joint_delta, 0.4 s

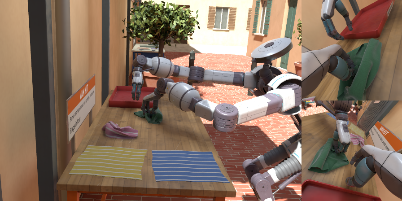R joints 125 19 -67 41 105 -84 -60, 982 -104 953, 1 3 -100, 16 99 3, 55, tips 21 21 153, 30 96 155, 6 96 154. L joints 115 34 -71 88 69 -65 16, 893 39 873, 3 -1 -100, -79 61 -3, 0, tips 22 -52 151, 30 -70 154, 6 -66 152. Torso joints 272. Base. Camera 881 1900 1459, 0 -97 -26, -100 -2 4

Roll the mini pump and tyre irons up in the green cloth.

R500500500500500500500501t500501500i500499500m500500500 L511499508498509487496500t502481492i499516494m500504498 B500500500
